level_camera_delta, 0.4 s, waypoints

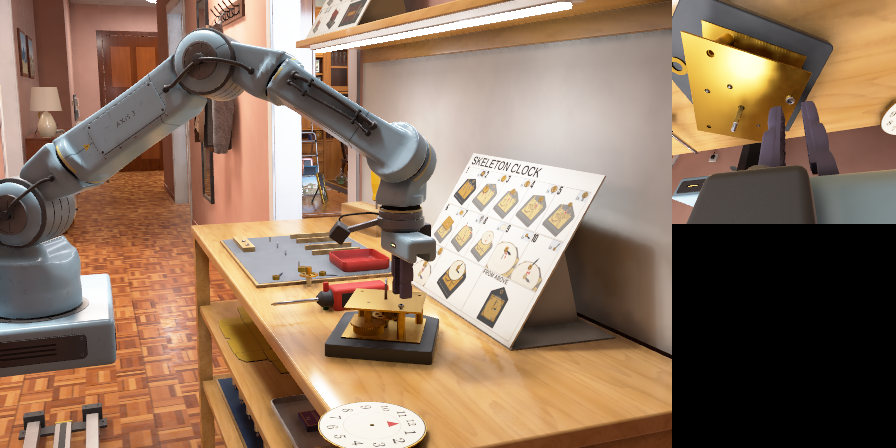R 96 283 995, 1 100 -1, 32 -1 -95, 16. Base. Camera 387, 0 19 98, 100 0 0

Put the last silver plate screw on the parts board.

R500517498
